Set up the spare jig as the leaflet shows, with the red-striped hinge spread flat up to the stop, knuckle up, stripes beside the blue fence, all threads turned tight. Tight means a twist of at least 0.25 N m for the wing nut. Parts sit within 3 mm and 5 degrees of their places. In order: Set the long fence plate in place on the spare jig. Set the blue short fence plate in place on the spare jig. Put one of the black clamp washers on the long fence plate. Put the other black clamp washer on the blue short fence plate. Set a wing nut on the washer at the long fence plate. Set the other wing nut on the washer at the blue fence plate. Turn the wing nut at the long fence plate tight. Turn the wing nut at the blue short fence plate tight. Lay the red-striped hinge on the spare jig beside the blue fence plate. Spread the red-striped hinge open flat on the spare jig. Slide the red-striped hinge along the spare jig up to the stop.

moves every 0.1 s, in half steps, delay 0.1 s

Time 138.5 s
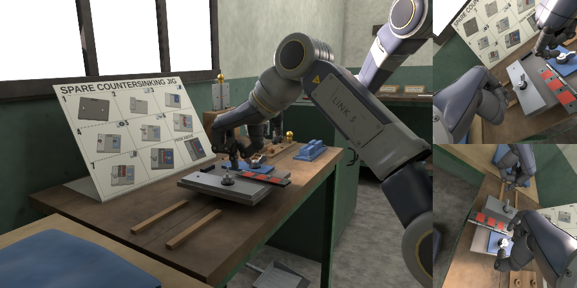C515 R529547429501600501420501440026t516518607i516576608m506543570r490541561l478541554e607524484 L509547393490599508581512442000t521456580i517452625m506457574r490460567l478461560e564549321

R524460622500558500500m500501503r500500502l501498503e574488506 L541530568503486506500
R524460620500558500500r500500502l501499503e562488501 L527518542504492504500
R524458620500558500500r500500502 L512508519
R526458621502558500500r500500502l500500502
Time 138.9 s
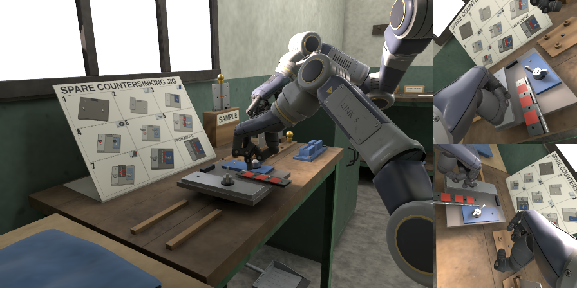C515 R535538456500600499402500480027t517518607i516576608m506544574r490541563l479539558e624522485 L517552407485599509585517449000t521456580i517452625m506457574r490460567l478461560e563549324

R527460615502556500500r500500502
R524466602502550500500e523480510 L500498496500498500500
R516474578502536500500
R510482549500524500500 L500500498
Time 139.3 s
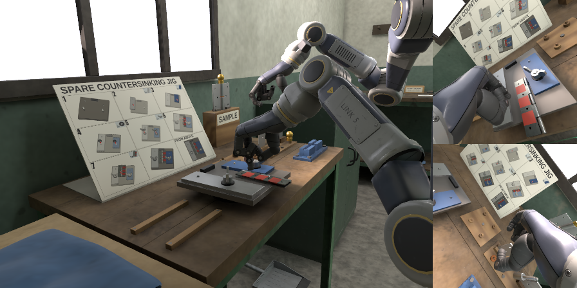C515 R540530480500600500402500519027t517518607i516576608m506544574r490541565l478539560e631520485 L517552407485599509585517450000t521456580i517452625m506457574r490460567l478461560e562549324

R504490522500512500500
hold
hold
hold
hold
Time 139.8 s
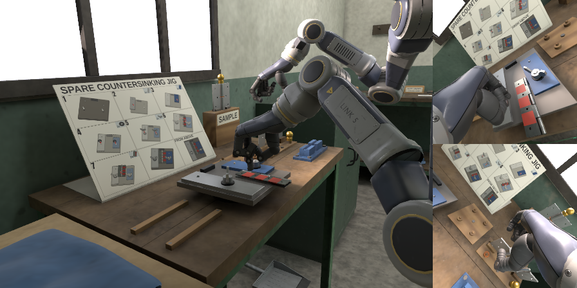C515 R541529485500600500404500527027t517518607i516576608m506544574r490541565l478539560e632518486 L517553407485599509585517450000t521456580i517452625m506457574r490460567l478461560e562549324

hold
R500498494
hold
hold
hold
